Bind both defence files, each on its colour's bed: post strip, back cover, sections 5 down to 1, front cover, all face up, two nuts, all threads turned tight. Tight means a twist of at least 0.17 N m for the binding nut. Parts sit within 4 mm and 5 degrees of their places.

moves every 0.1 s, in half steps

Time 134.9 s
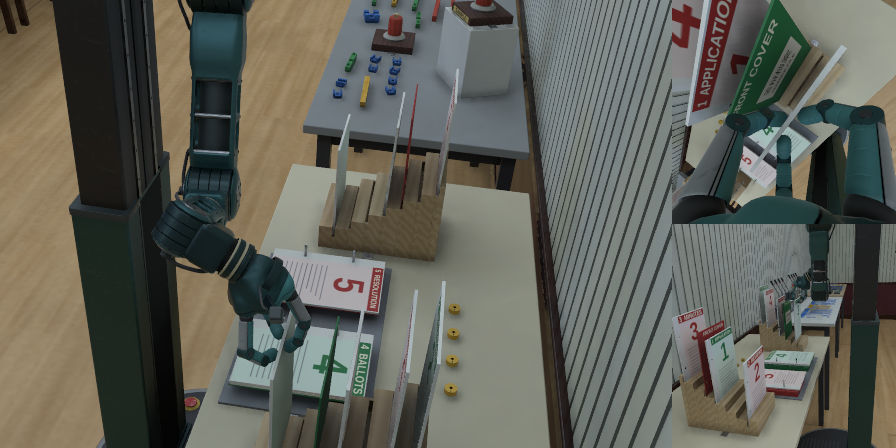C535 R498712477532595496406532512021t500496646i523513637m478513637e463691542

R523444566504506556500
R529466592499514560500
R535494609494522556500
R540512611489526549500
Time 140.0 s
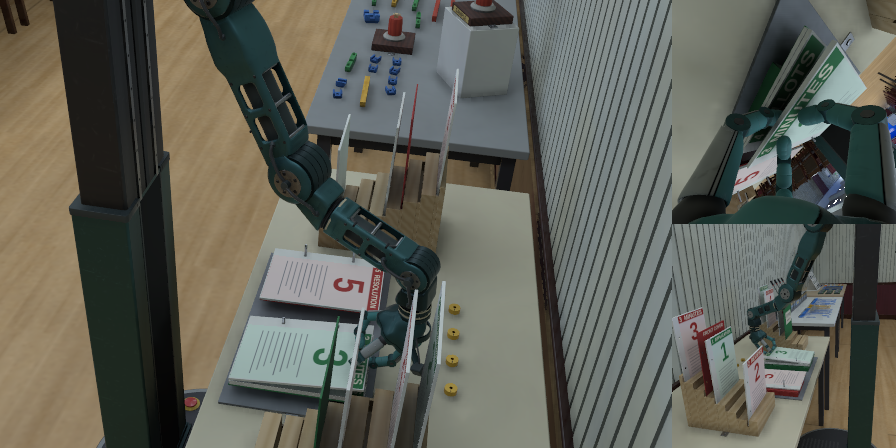C535 R531775536440580508421440511022t500494648i523513635m478513635e499689558

Rt500498499i502501500m498501500
Rt500498499i503502500m497502500
Rt500492497i506503504m494503503
Rt500485493i507504506m493504505
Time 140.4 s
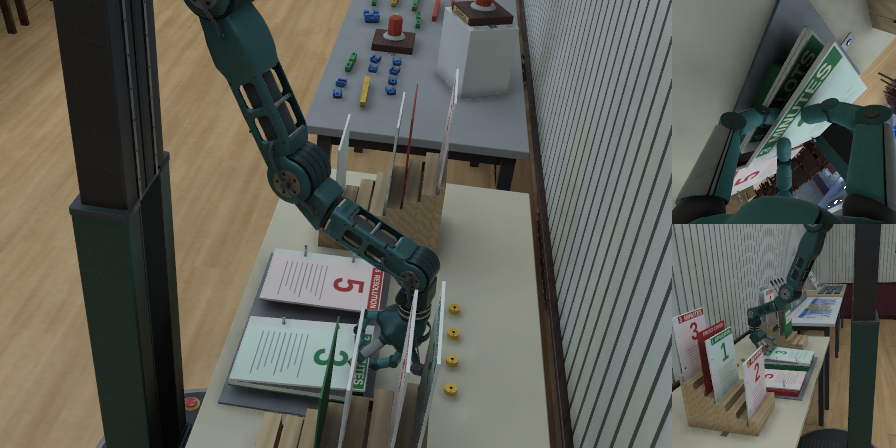C535 R531776536441580508421440511032t500488646i527515637m474515637e498689558

Rt500481488i504502503m496502503
Rt500484486i501500499m499500499
Rt500489488i498499496m502499497
Rt500498496i497498498m503498498
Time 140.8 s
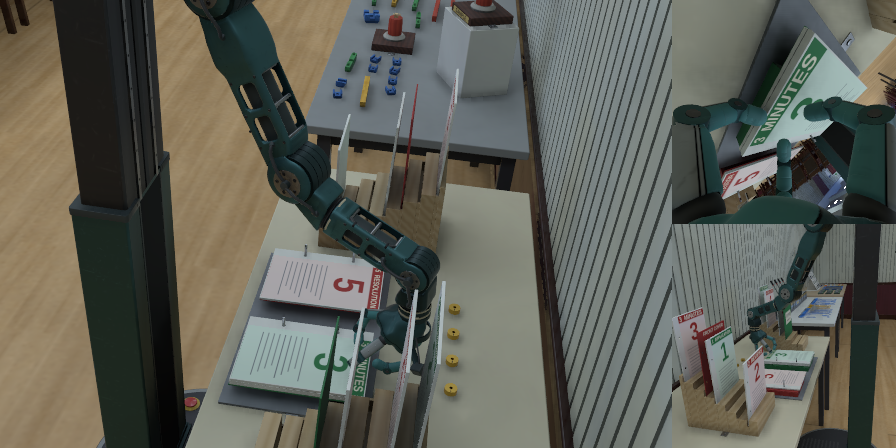C535 R531775535441580508421440511047t500470631i528516637m472516637e498689558

Rt500505503i496498499m503498499
Rt500507505i496498500m504498500
Rt500506504i496498500m504498500
Ri496498500m504497500
